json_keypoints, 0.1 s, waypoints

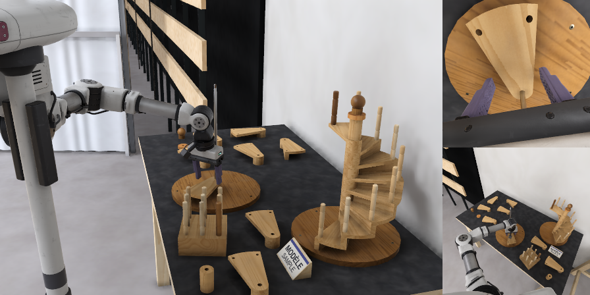R 761 -205 76, 16 -1 -99, 8 100 0, 72. Base. Camera -509 -901 746, 83 42 -36, 45 -89 0
{"arm": {"points": [741.8, -203.4, 194.2, 756.9, -250.8, 75.7, 764.6, -159.2, 75.7]}, "base": [0.0, 0.0, 0.000]}

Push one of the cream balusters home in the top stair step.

{"arm": {"points": [726.2, -211.7, 217.0, 741.6, -259.0, 98.5, 748.7, -167.3, 98.5]}, "base": [-0.1, -0.4, 0.000]}
